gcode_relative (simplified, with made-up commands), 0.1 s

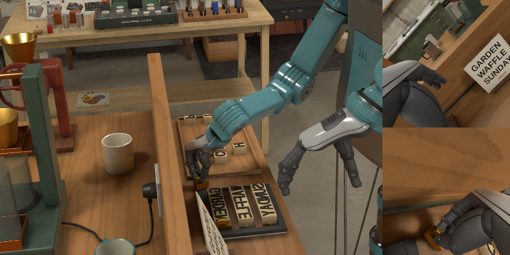R 476 -195 36, 0 0 -100, 43 -91 0, 3, tips 16 38 124, 21 57 125, 4 54 126. L 416 340 312, 0 0 -100, -97 26 0, 96, tips 15 12 123, 21 -106 124, 4 -106 125. Base. Camera 834 1122 853, -23 -87 -44, -96 28 -5

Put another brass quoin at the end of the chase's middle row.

T1 G91 G1 X0.0 Y0.0 Z0.0 A0.0 B0.0 C0.0 S0.0
T1 M100 (thumb) -0.7 1.4 -0.4
T1 M100 (middle) 0.6 -0.2 -0.9
